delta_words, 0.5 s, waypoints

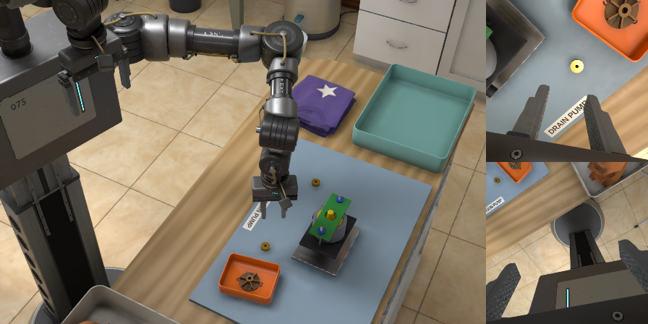R -285 808 967, 0 100 0, -73 0 -69, 110. L 71 1279 1055, 0 100 0, -100 0 -5, 40. Base. Camera 2281, 0 72 70, 100 1 0

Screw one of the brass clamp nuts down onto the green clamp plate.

R right 1 L left 18 down 105 near 2 ccw 10
